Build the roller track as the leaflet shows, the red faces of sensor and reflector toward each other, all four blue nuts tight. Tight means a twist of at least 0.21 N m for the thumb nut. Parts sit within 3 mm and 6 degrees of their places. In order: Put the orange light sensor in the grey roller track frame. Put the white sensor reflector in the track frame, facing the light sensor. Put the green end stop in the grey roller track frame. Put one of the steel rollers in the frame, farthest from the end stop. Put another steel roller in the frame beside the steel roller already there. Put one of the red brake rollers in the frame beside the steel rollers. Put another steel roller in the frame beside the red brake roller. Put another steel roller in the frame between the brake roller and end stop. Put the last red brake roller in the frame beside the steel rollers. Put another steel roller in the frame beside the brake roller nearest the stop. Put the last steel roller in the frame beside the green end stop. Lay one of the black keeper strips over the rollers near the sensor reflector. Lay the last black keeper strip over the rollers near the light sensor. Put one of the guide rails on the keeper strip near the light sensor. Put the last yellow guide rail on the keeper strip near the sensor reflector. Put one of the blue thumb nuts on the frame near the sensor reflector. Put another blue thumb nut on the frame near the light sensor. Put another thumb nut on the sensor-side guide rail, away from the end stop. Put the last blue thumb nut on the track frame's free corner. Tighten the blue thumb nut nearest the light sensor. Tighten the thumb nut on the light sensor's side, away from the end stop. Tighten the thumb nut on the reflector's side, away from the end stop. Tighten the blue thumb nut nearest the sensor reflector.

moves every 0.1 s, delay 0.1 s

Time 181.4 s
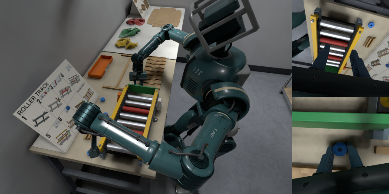C545 R491708473502594465400500496028e539639545 L465648348508594534403500522045e529612299

hold
R500498500
R501490500
R503478500501497501500e501489502
R511466498503489502500
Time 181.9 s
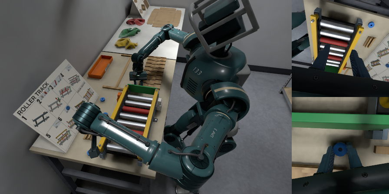C545 R491707473502594465400500496028e540639546 L465648348508594534403500522045e529612299

R522460497504479502500
R533461495505468502500
R540464493505460502500
R538467487505456500500
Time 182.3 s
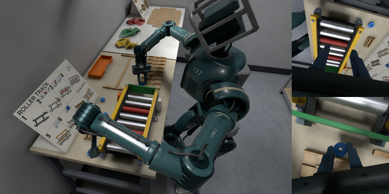C545 R500691472507596472406497467028e541633547 L465648348508594534403500522045e529612299

R531468481504454498500
R521469473502454497500e457489474
R513471467500455496500e450488464
R507476464499458494500e450491458
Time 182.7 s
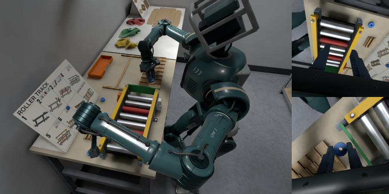C545 R513677464521597487446501416028e529629541 L465648348508594534403500522045e529612299

R503484465498463493500e457496456 Le501499500
R501499474498473495500
R501511484499484497500
R500514493499493498500
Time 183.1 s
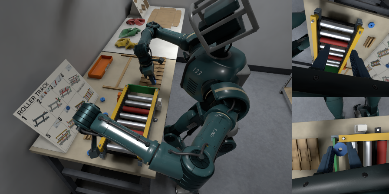C545 R515672450533594501501501400028e510628522 L465649348508594534403500522045e529612299

R500512498
R500508500
R500505501500500501500
hold
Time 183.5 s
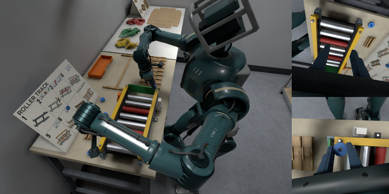C545 R515676449535594502505500400028e510630521 L465648348508594534403500522045e529612299

R500501500
hold
hold
R506503500
R511506501
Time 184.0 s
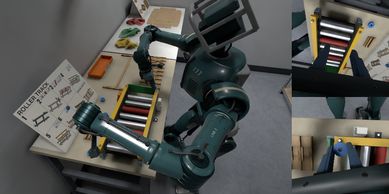C545 R516677449534594502505500400028e510631522 L465648348508594534403500522045e529612299

R511508501
R507508500
R504507500
R501506500
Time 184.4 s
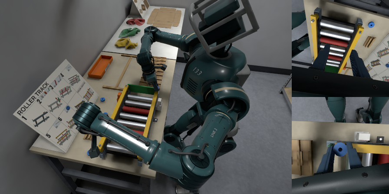C545 R519680449534594502505500400028e510633522 L465648348508594534403500522045e529612299

R500506500
R499504500
hold
R499503500
hold
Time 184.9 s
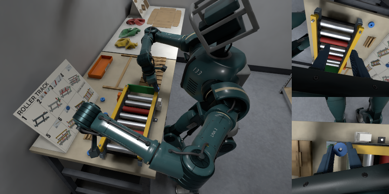C545 R519682449534594502505500400027e511633523 L465648348508594534403500522045e529612299

hold
R500502500500500500515
R500502500500500500514
R500502500
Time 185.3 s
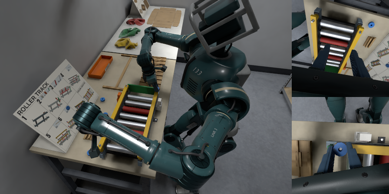C545 R519682449534594501505500400030e511633523 L465648348508594534403500522045e529612299

hold
R500494500
R499483500
R489475500501502502500
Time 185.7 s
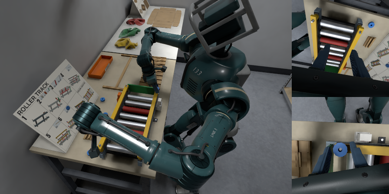C545 R519681449534594501505500400041e511633523 L465648348508594534403500522045e529612299

R472474501502505504500e497482498
R455481503502508505504e497485496
R444493504502509506500e496490494
R440503504503510507500
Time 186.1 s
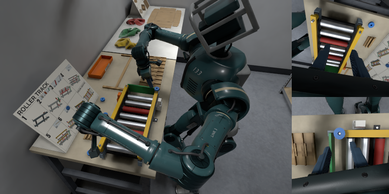C545 R505671450529596501496502400045e509626521 L465648348508594534403500522045e529611299

R437508505503511508500
R438510505502511508500
R438511505502511508500
R437510505502511509500
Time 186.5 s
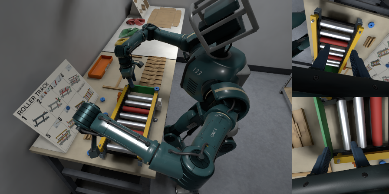C545 R482674452520598500482504402045e507626517 L465648348508594534403500522045e529612299

R438510504502511509500
R438513505501511508500
R440517505501510508500
R446524504501509508500
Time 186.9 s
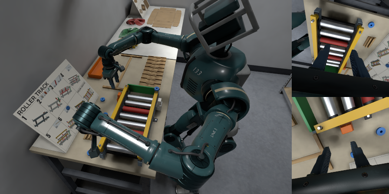C545 R455678454510600500465504406045e502627507 L465648348508594534403500522045e529612299

R455533503500508507500
R468536503500506505500
R482533502
R492527500
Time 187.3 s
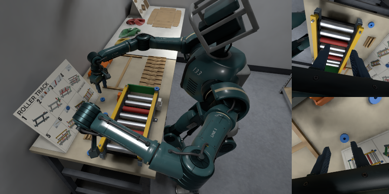C545 R436691455502600500454501411045e498632496 L465648348508594534403500522045e529612299

R498518500500500502500
R500512500
R500507500
R500504500
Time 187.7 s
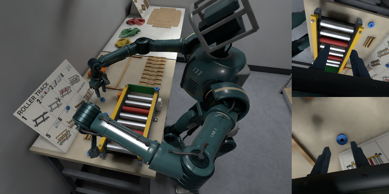C545 R434699455500600500453500412045e498636494 L465648348508594534403500522045e529612299

hold
hold
hold
R500502499500504500500
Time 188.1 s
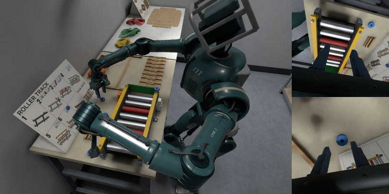C545 R434700455500600500453500412045e498637494 L465648348508594534403500522045e529612299

R500504498500508500500
R500504497500509500500
R501505497500509500500
R501507498500508500500
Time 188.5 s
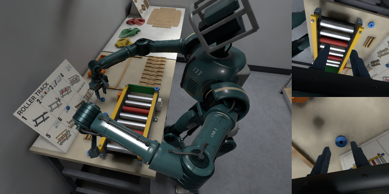C545 R434701454500600500444500417045e498637493 L465648348508594534403500522045e529612299

R500509498500507500500
R500512499500505500500
R500515500
R500514500
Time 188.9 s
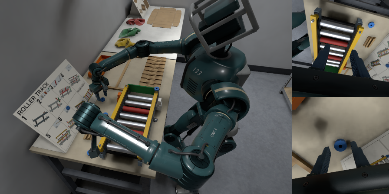C545 R434707454500600500437500423045e498640491 L465648348508594534403500522045e529612299

R500510500
R500506500
R500504500
hold
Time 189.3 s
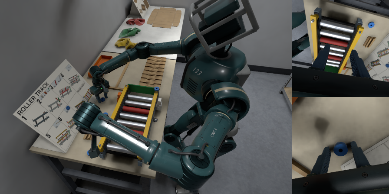C545 R434710454500600500437500423045e498642491 L465648348508594534403500522045e529612299

R500501500
R500500500500500500472
hold
hold
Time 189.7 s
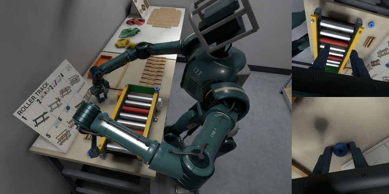C545 R434710454500600500437500423036e498642491 L465648348508594534403500522045e529612299

hold
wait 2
R500499500
R502491500
R505481501500499500500
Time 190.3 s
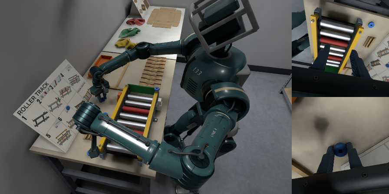C545 R434710454500600500437500423028e498642491 L465648348508594534403500522045e529612299

R514472503500497500500
R525466505500496500500
R534464506500495499500
R539463507500494499500
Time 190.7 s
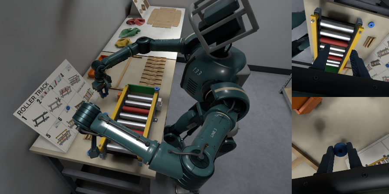C545 R442697455499600500440500420028e501635504 L465648348508594534403500522045e529612299

R541463508500494499500e514479535
R541464508500494498500
R540468507500494498500
R535474507500494499500
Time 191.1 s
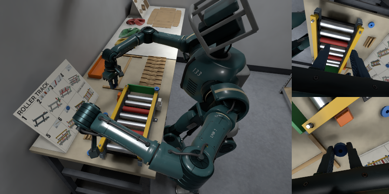C545 R457683458500600500447500415028e506628515 L465649348508594534403500522045e529612300

R528483506500496499500
R521491504500497499500
R512500502
R504505500
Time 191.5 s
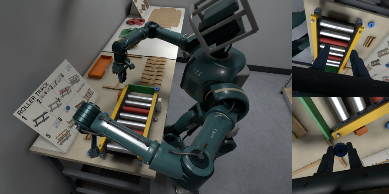C545 R470675461500600500454500411028e511625523 L465648348508594534403500522045e529612300

R501507500
R500505500
hold
hold
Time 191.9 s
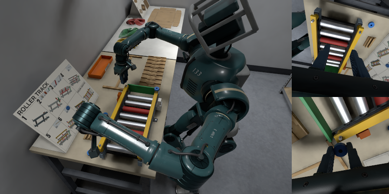C545 R471677461500600500453500412028e511626524 L465648348508594534403500522045e529612300

hold
R504504497
R508509494499500500500
R507510494
R503508497
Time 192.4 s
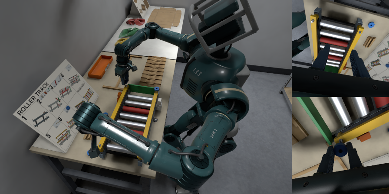C545 R473680459500600500453500412028e511627524 L465648348508594534403500522045e529612300

R501507498
R501506499
R500506500
R500504500
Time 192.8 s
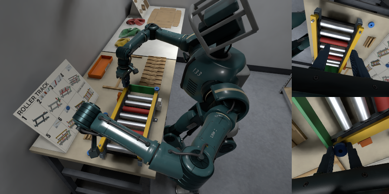C545 R473682459500600500453500412028e511628524 L465648348508594534403500522045e529612300

hold
hold
R500503500500499500514 L496505509500499500500
R500501500 L493509519500498500500
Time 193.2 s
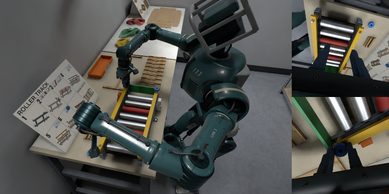C545 R473683459500600500453500412028e511629524 L465649349508594534402500522045e529612300

R500492501 L489514531499497500500
R499479505 L486518540499496500500
R499471521 L484521547500495500500e476499520
R499469538 L483522550500495501500
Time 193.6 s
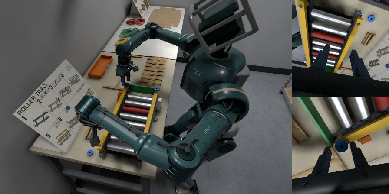C545 R473676462500600500454500411042e513625526 L459657366506594534401500516045e520613307

R500471550 L483523551500494501500
R500475555 L482524551500494500500
R499477555500501499500 L482523550500495500500
R499478554 L482524550500495501500e475506536
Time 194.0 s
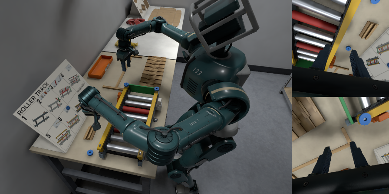C545 R473664485500600500454500411042e525622537 L452667388503594534400500509045e508615320

R500481547 L482524550500494501500e477505539
R500486536 L483525549500494500500e479508541
R500491524 L483529547500495500500
R499494515500500500500 L484535543500495501500
